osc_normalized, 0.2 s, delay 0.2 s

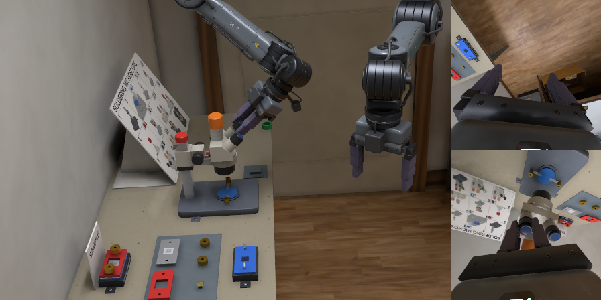R 287 -136 218, 41 -60 -69, 52 77 -36, 28. L 479 360 314, 0 0 -100, 0 100 0, 94. Base. Camera 1498 827 1027, -66 -56 -49, -60 79 -10

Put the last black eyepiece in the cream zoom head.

[0.010, -0.014, -0.020, 0.000, 0.000, 0.000, 1.00, 0.000, 0.000, 0.000, 0.000, 0.000, 0.000, -1.00, 0.000, 0.000, 0.000]
